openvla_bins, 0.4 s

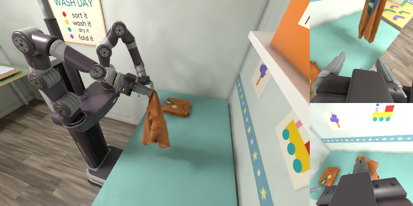R -25 -48 635, 92 34 22, -5 63 -78, 2. L -61 -66 1000, 24 94 -23, -95 18 -25, 94. Base. Camera 1662, 0 -78 -63

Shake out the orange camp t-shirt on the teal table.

128 125 125 128 128 128 0 128 128 128 128 128 128 255 128 128 128
